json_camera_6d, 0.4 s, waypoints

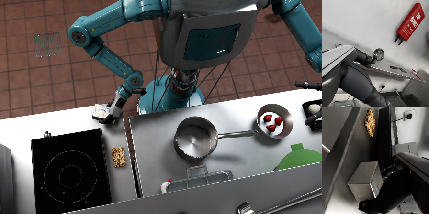R -243 30 1508, -66 26 70, -20 84 -50, 57, tips 16 10 124, 21 81 125, 4 83 125. L 403 -14 956, -99 10 3, -7 -87 48, 96, tips 15 12 123, 21 -106 124, 4 -106 125. Camera 1461, 9 -36 -93
{"right": {"position": [-0.243, 0.030, 1.508], "rotation": [0.721, 0.469, 0.510, -0.198, 0.845, -0.497], "gripper": 0.057, "thumb": [0.016, 0.010, 0.124], "index": [0.021, 0.081, 0.125], "middle": [0.004, 0.083, 0.125]}, "left": {"position": [0.403, -0.014, 0.956], "rotation": [-0.078, -0.479, -0.874, -0.075, -0.872, 0.485], "gripper": 0.096, "thumb": [0.015, 0.012, 0.123], "index": [0.021, -0.106, 0.124], "middle": [0.004, -0.106, 0.125]}}

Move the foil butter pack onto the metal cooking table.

{"right": {"position": [-0.243, 0.031, 1.510], "rotation": [0.724, 0.467, 0.508, -0.197, 0.845, -0.496], "gripper": 0.043, "thumb": [0.015, 0.016, 0.124], "index": [0.021, 0.076, 0.125], "middle": [0.004, 0.081, 0.124]}, "left": {"position": [0.403, -0.014, 0.956], "rotation": [-0.078, -0.479, -0.874, -0.075, -0.872, 0.485], "gripper": 0.096, "thumb": [0.015, 0.012, 0.123], "index": [0.021, -0.106, 0.124], "middle": [0.004, -0.106, 0.125]}}
